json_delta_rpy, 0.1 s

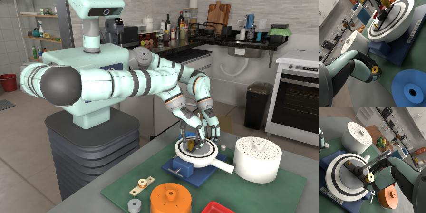R 528 -9 110, 0 0 -100, 100 1 0, 34, tips 13 16 105, 20 62 105, 5 63 106. L 502 162 33, 0 0 -100, -94 34 0, 13, tips 13 -25 104, 20 -53 105, 5 -50 105. Base. Camera 848 -534 491, -59 70 -40, 76 65 0

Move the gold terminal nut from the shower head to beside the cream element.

{"right": {"grip": 0.41, "thumb": {"thumb_x": -0.2, "thumb_y": 1.1, "thumb_z": 0.0}, "index": {"index_x": 0.0, "index_y": -1.4, "index_z": 0.0}}, "left": {"grip": 0.01}}
